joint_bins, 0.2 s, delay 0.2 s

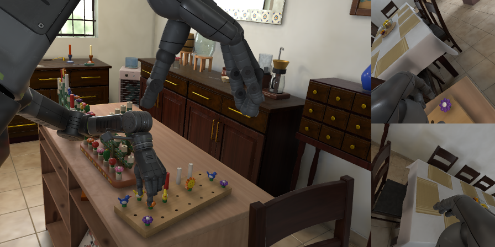R joints 116 54 -62 90 -96 109 -146, 440 -321 534, 0 0 -100, 100 0 0, 96, tips 15 -12 123, 21 106 124, 4 106 125, -13 107 122, -28 104 102. L joints 39 41 -40 110 71 -75 -21, 419 132 108, -1 0 -100, -39 92 1, 27, tips 15 -18 124, 15 -76 126, 6 -43 74, -10 -40 66, -21 -39 60. Torso joints 373. Base. Camera 352 -688 637, 19 92 -34, 98 -17 8

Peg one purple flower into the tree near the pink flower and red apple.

128 128 128 128 128 128 128 255 128 128 128 128 128 128 128 128 128 128 128 128 128 128 128 127 125 126 123 127 131 122 71 128 128 128 128 128 128 128 128 128 128 128 128 128 128 128 128 128 128 128
